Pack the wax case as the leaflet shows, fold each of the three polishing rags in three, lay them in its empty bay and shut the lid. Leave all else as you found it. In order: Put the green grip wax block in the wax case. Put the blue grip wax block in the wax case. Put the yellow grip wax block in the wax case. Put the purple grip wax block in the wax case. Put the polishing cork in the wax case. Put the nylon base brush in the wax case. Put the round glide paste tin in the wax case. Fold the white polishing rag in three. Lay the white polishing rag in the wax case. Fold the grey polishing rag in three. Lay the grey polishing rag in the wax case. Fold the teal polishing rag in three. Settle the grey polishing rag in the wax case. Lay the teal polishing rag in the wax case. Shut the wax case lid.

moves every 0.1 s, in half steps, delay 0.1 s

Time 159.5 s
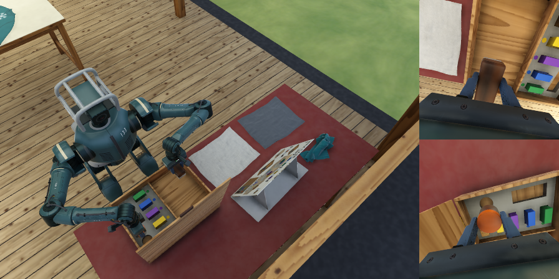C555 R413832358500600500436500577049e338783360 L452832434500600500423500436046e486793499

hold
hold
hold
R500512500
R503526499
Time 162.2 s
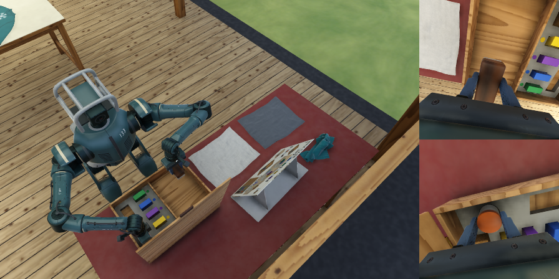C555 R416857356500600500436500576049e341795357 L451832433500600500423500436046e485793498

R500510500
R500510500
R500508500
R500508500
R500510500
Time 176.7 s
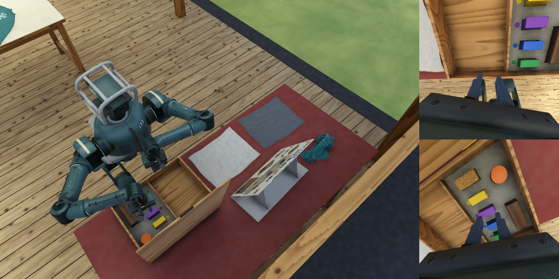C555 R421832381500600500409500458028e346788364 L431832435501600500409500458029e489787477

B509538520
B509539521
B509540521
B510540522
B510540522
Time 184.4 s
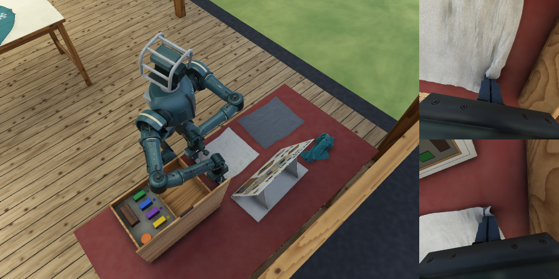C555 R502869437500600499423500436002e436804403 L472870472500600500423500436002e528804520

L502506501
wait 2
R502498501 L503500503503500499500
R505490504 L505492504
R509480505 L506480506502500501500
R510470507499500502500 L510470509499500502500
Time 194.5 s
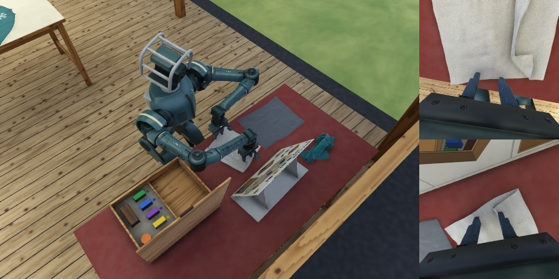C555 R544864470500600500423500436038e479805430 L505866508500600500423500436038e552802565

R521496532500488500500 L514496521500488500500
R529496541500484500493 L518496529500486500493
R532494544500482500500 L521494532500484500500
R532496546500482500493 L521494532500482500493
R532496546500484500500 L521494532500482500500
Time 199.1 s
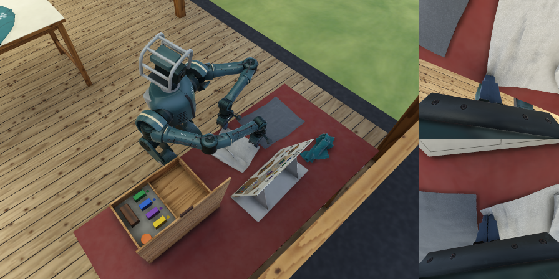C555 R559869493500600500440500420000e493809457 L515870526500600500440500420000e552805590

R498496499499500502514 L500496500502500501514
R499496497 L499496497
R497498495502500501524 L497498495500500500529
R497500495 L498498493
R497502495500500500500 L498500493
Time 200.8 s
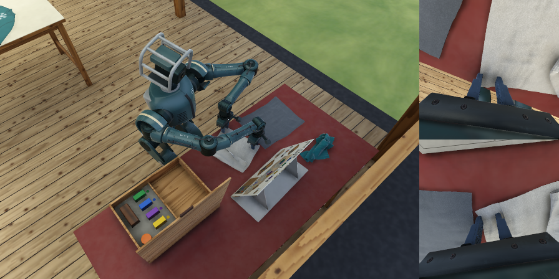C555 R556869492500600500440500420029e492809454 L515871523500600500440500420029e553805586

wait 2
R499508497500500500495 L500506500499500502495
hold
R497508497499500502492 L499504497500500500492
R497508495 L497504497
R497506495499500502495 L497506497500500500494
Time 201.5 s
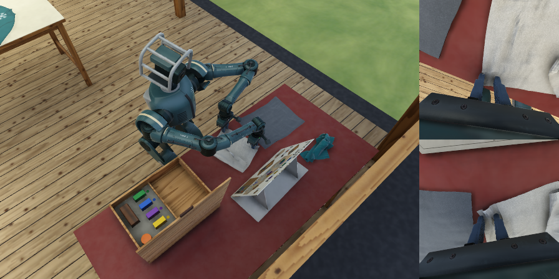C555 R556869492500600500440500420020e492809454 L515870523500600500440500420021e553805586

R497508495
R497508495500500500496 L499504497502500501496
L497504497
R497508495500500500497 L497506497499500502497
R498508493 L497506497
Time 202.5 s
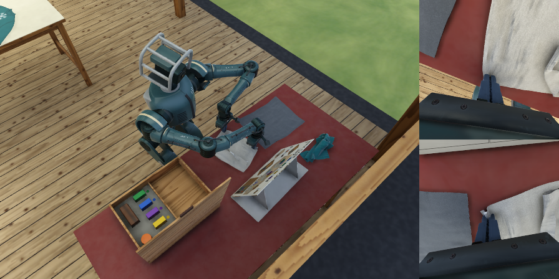C555 R555869491499600500440500420002e491809452 L514870521500600500440500420002e553805583

L498504499
hold
L498506499
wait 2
R496494492500502500500 L497492497
R493478487 L494476494
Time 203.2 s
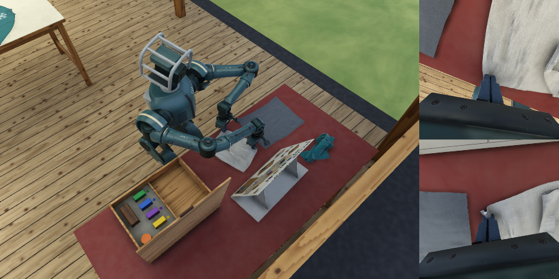C555 R555869490499600500440500420002e491809451 L513870521500600501440500420002e553805583

R490456484 L491456489
R486442483 L490444486498502499500
R484438478500502500500 L486440483
R479442474 L481442479500502500500
R476444469500504500500 L479446474500502500500
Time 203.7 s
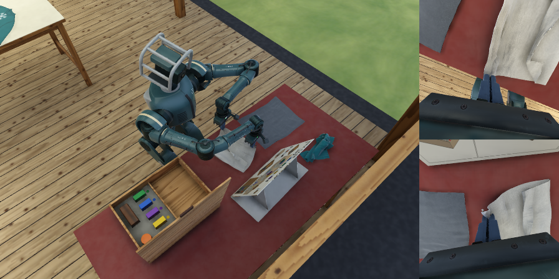C555 R551857486500600500439500421002e489804445 L511858517500600500439500421002e553800579

R473448466500504500500e477466461 L477448472500504500500
R471450466500504500500 L477450472500504500500
R471450466500504500500 L475450471500504500500
R472448464500504500500 L475450471500504500500
R473450464499504502500 L475450471502504501500e487462460
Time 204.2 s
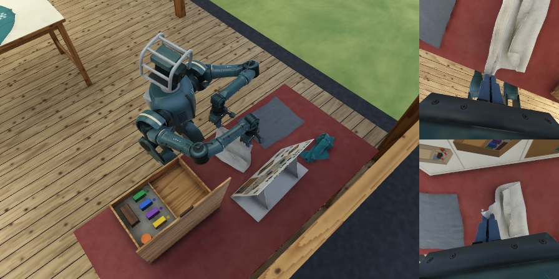C555 R544843477500600500436500423002e482796435 L505844510500600499436500423002e552792569

R473448466499504502500 L475450471499504502500
R471448466500506500500 L475450471500506500500
R471448466500506500500 L477450472
R472448464 L475450471500504500500
R473448466500504500500 L477450474500504500500
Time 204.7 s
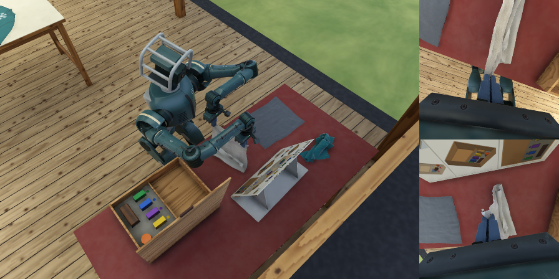C555 R536829468500600500433500426002e475790428 L498830502500600500433500425002e548782559

R473450466500506500500e467470477 L479448474500506500500
R471448466500506500500e462456480 L479448474500506500500
R471448466500506500500e465454485 L479448474500506500500
R473448466499506502500e466460487 L479450474500506500500
R473446464499506502500e465458491 L479448473500506500500
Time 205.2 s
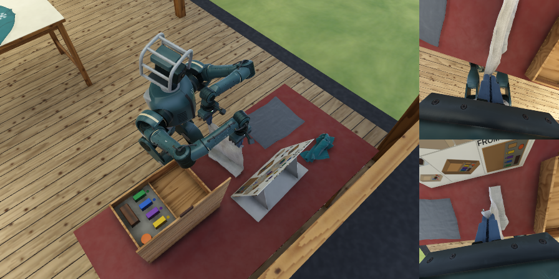C555 R529816459500600500429500429002e467781422 L493817495500600500430500429002e542775551

R473448466500506500500e465462491 L479450474500506500500
R471446466500506500500e463462492 L477448474500506500500e466460481
R472446468500506500500e464460495 L479448474500506500500e462448488
R474444469500506500500e464456501 L480446477500506500500e464456489
R475444473500506500500e467456504 L481446479e466462489
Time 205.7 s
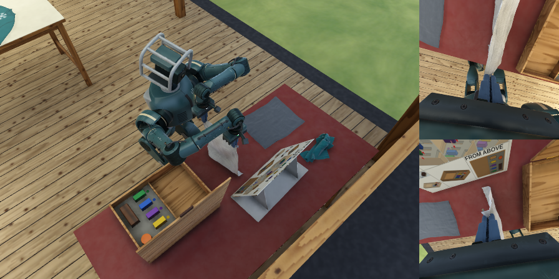C555 R521801450500600500426500433002e457771420 L487803489500600500426500433002e534765545

R476444476e468458509 L480444483500504500500e459456496
R479448481500504500500e473460512 L483448486500504500500e463460499
R481454486e477464514 L485456489500504500500e470472495
R487466489e482472511 L490468491e480480496
R492478491498502499500e489480509 L494480494500502500500e483484501
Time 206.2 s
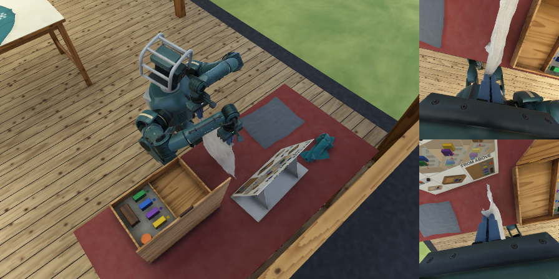C555 R515788445500600500424500435002e448759423 L482789484500600500424500436002e524754543

Re494490506 L497490497e491490503
hold
R500500500
hold
hold
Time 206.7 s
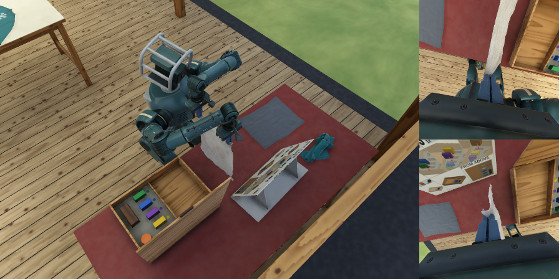C555 R515786444500600500423500436002e448758424 L482787484500600500423500436002e523753543

hold
hold
hold
hold
hold
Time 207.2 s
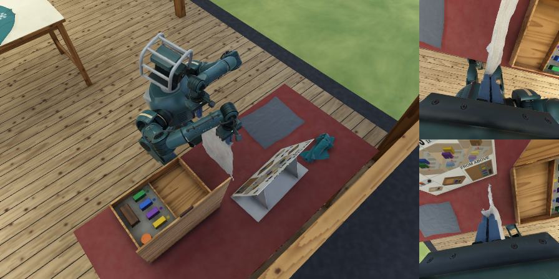C555 R515786444500600500423500436002e448758424 L482787484500600500423500436002e523753543

hold
hold
hold
hold
hold
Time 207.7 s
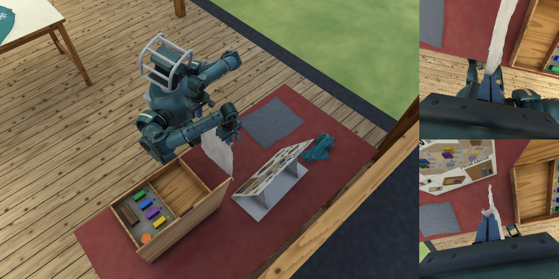C555 R515786444500600500423500436002e448758424 L482788484500600500423500436002e523753543

hold
hold
hold
hold
hold
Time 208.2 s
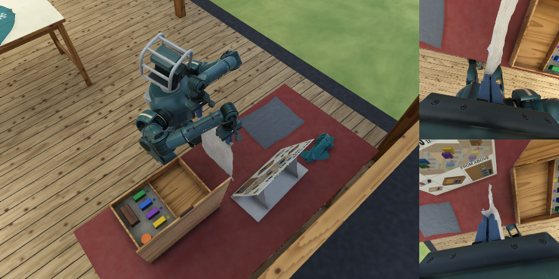C555 R515786444500600500423500436002e448758424 L482787484500600500423500436002e523753543

hold
hold
hold
R505518506502500501500 L505516504
R511534512 L510532509
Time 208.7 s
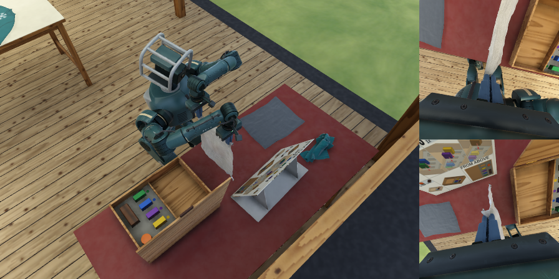C555 R515787445500600500423500436002e448758423 L482789484500600500423500436002e523753543

R519538519 L520538517
R528532524 L527532521
R531528527 L531528527
R531528527e527502515 L531528527
R530528526e526502517 L530528524
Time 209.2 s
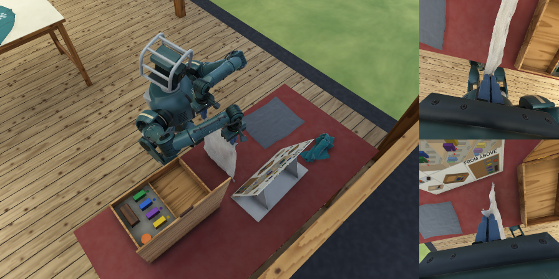C555 R522796451500600500423500436002e454761425 L489797490500600500423500436002e531758550

R530530526e529504515 L530528524
R532534525 L531532527
R532536525 L531536527
R531538527 L531538527
R530538526 L531538527
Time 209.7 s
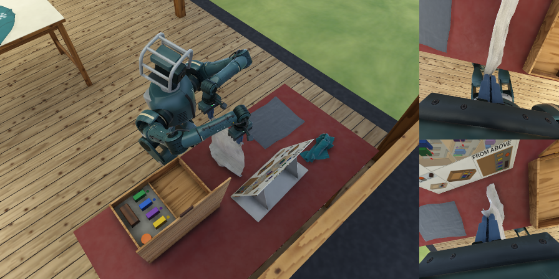C555 R529804457500600501423500436002e460763428 L496805496500600500423500436002e537762556

R530538526 L532538525
R531538527 L532538525
R531540527e531512522 L531538527
R531540527e528512524 L531538527
R531538527e529516522 L531538527
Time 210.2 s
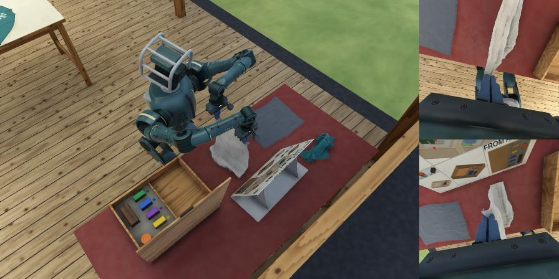C555 R537814463500600500423500436002e468767432 L505816503500600500423500436002e543769564

R528536524e529516522 L528536524
R519522514 L519522514
hold
L500500500
R498500499
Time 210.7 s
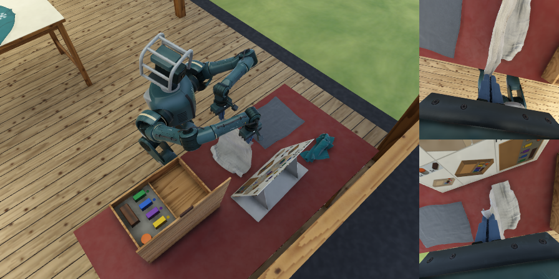C555 R542820468500600501423500436002e474770437 L509821507500600500423500436002e547774571

R500500500
hold
hold
hold
hold
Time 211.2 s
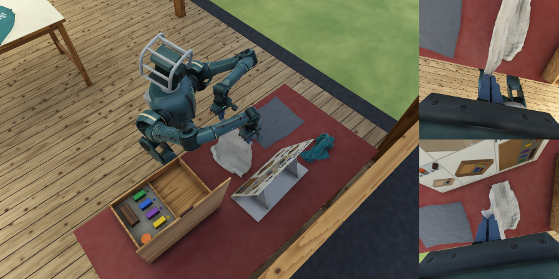C555 R542820467500600501423500436002e474770436 L509822507500600500423500436002e547774571

hold
R490492491 L488488490
R478484483 L478476483
R472480476 L472470476
R473482479 L474472477
R475482480 L476472478
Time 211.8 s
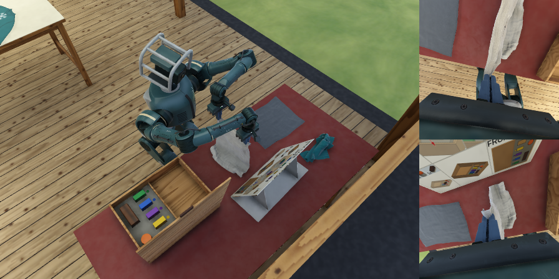C555 R537817463500600501423500436002e469768432 L504816502500600500423500436002e544770565

R473480479 L473472479
R474480477 L473472479
R473482479 L473472479
R475482480e475486486 L476472478
R475482480497500501500 L474472477
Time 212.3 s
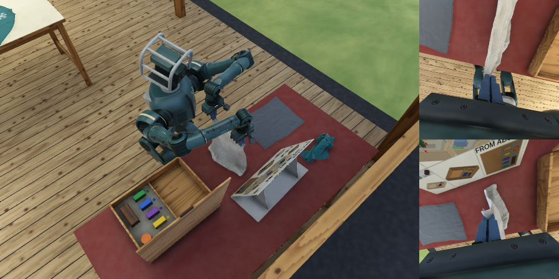C555 R530812458500600501423500436002e462766427 L498808497500600500423500436002e539765557

R474482477 L474472477
R474482477 L474472477
R472478476 L474476477
R472478476 L472478476
R472480476 L470478476
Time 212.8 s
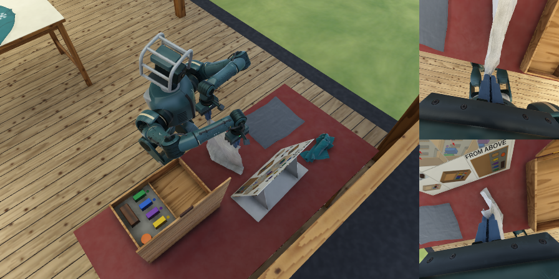C555 R524807453500600500423499436002e457764424 L491802491500600500423500436002e535761552

R470480476 L470478476
R470478476e466492487 L472480476
R470478474e466492489 L472480476
R472478475e470494489 L470480476
R472478475e471498487 L470480476
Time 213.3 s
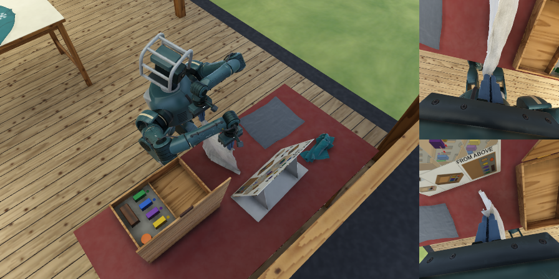C555 R516802446500600500423499436002e449763420 L484797485500600500423500436002e528757544

R470478476e470498489 L470478476
R472478476e470500489 L472478476
R474470477e475496492 L474472477
R477464480e478492497 L475464480
R477458480e479490500 L477460480e457474491
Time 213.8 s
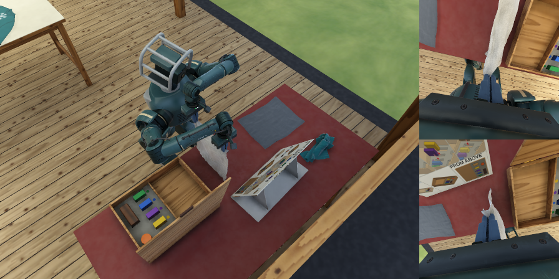C555 R509795440500600500423499436002e441762417 L476790479500600500423500436002e519754538

R478460483e483490501 L478462483e453468498
R487474489 L487476489e468478501
hold
R503500499 L503498499
hold
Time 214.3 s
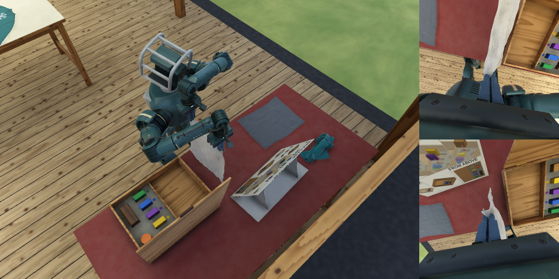C555 R505788437499600500423499436002e438760418 L473784476500600500423500436002e511749537

hold
hold
hold
hold
hold
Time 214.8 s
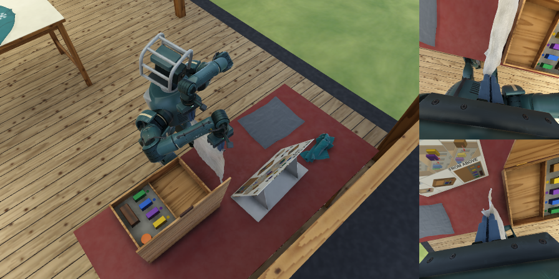C555 R505788437499600500423499436002e438760418 L473783476500600500423500436002e511749537

hold
hold
hold
hold
hold
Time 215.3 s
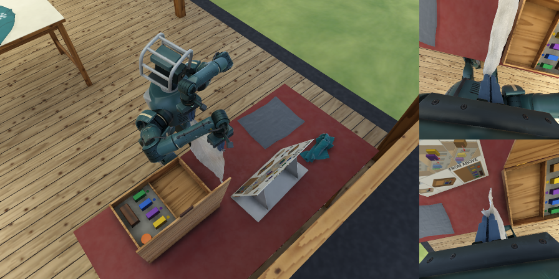C555 R505788437499600500423499436002e438760418 L473783476500600500423500436002e511749537

hold
hold
hold
hold
hold
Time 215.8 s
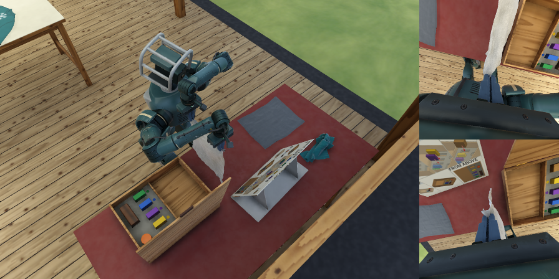C555 R505788437499600500423499436002e438760418 L473783476500600500423500436002e511749537

hold
hold
hold
hold
hold
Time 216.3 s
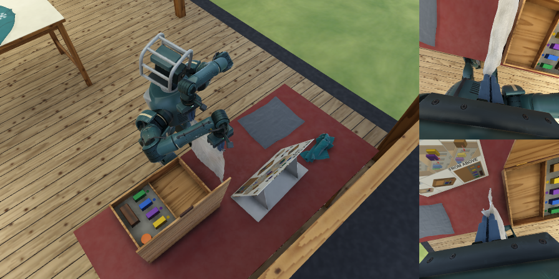C555 R505788437499600500423499436002e438760418 L473783476500600500423500436002e511749537

hold
hold
hold
hold
hold
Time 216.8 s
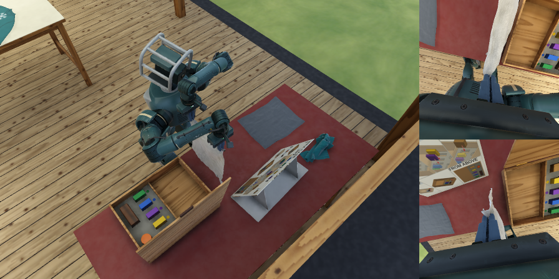C555 R505788437499600500423499436002e438760418 L473783476500600500423500436002e511749537

hold
hold
hold
hold
hold
hold
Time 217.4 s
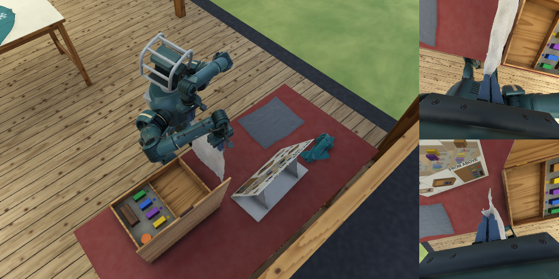C555 R505788437499600500423499436002e438760418 L473783476500600500423500436002e511749537

hold
hold
hold
hold
hold
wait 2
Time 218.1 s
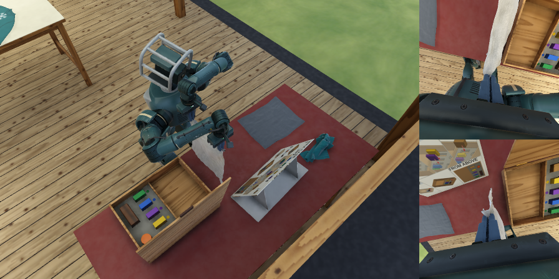C555 R505788437499600500423499436002e438760418 L473783476500600500423500436002e511749537

hold
hold
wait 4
R513512512 L515512513
R528524524501500498500 L530522526
R538530531 L538528533
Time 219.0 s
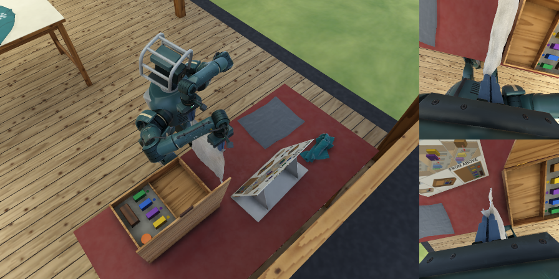C555 R506789438500600500423500436002e439761418 L474784476500600500423500436002e512749537

R538528533 L538528533
R538524533e534498517 L538526533
R542522534e536496520 L541522536
R543522537e539498523 L541520536
R543522537e539502523 L542520534
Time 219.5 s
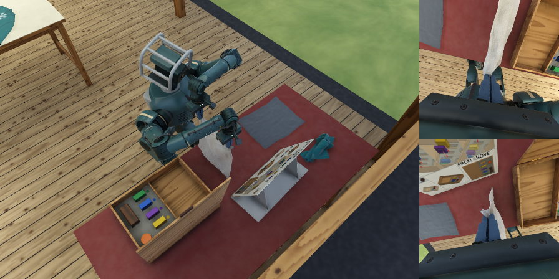C555 R516796446500600500423500436002e448761421 L484791485500600500423500436002e524752546

R541520536e541504523 L544520535
R542522534e541506523 L543522537
R541534536e539510523 L541534536
R541546536e540514521 L542544534
R542552534e540520519 L542550534
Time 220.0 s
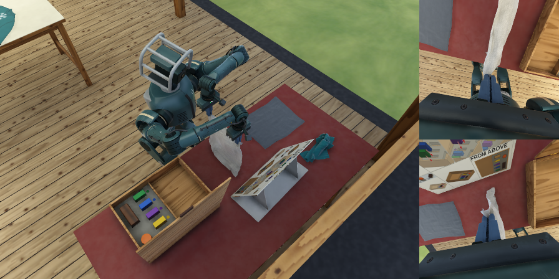C555 R528804457500600500423500436002e461763429 L496799496500600500423500436002e535758559

R542552534e540520521 L542550534
R542554534e537522522 L542552534
R540552533e538522525 L542552534
R540552533e540524527 L542552534
R538548533e537522528 L538548533
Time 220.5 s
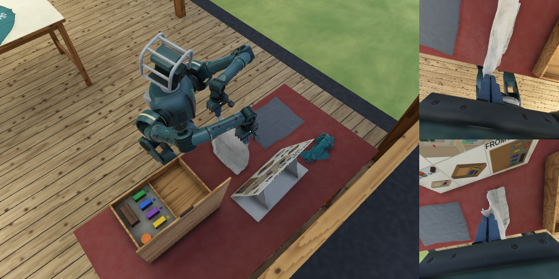C555 R539818466500600500423500436002e472769435 L507813505500600500423500436002e543767571

R524532522 L523530520
L508510507
hold
hold
hold
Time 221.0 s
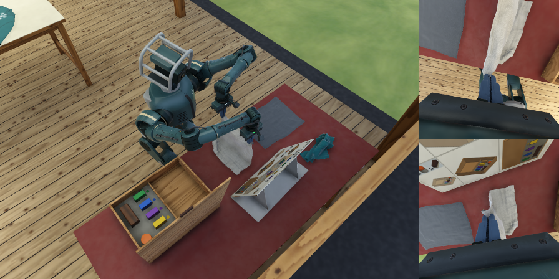C555 R543823469500600500423500436002e475771438 L511818508500600500423500436002e545770574

hold
hold
hold
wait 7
R499498497 L498498499
R488482490 L490482491
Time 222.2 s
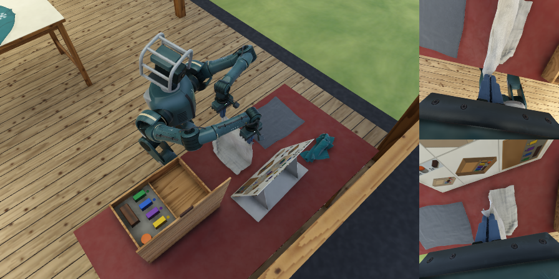C555 R543823469500600500423500436002e475771438 L511818508500600500423500436002e545770574

R478464483 L479466481
R471456478 L472456476501500498500
R472456476502500501500 L472456476
R473456479e471480485 L474456477
R473456479e472476489 L474456475
